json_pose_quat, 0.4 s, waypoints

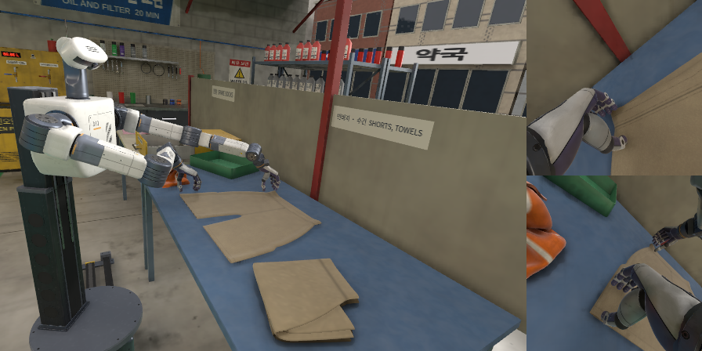R 385 268 40, 0 0 -100, 81 59 0, 54, tips 15 12 124, 21 81 125, 4 81 125, -12 82 122, -27 84 110. L 790 368 40, -1 0 -100, -86 -52 1, 54, tips 15 -13 124, 21 -81 125, 4 -82 125, -12 -82 122, -27 -84 110. Base. Camera 751 -1119 580, 0 95 -30, 100 3 8
{"right": {"position": [0.385, 0.268, 0.040], "rotation": [0.000, -0.453, -0.892, 0.001], "gripper": 0.054, "thumb": [0.015, 0.012, 0.124], "index": [0.021, 0.081, 0.125], "middle": [0.004, 0.081, 0.125], "ring": [-0.012, 0.082, 0.122], "little": [-0.027, 0.084, 0.110]}, "left": {"position": [0.790, 0.368, 0.040], "rotation": [0.002, 0.871, -0.492, -0.002], "gripper": 0.054, "thumb": [0.015, -0.013, 0.124], "index": [0.021, -0.081, 0.125], "middle": [0.004, -0.082, 0.125], "ring": [-0.012, -0.082, 0.122], "little": [-0.027, -0.084, 0.110]}, "base": [0.000, 0.000, 0.000]}

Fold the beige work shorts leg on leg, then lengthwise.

{"right": {"position": [0.386, 0.269, 0.019], "ring": [-0.012, 0.081, 0.122]}, "left": {"position": [0.790, 0.367, 0.018], "rotation": [0.001, 0.871, -0.491, -0.002], "gripper": 0.053}, "base": [0.000, 0.000, 0.001]}
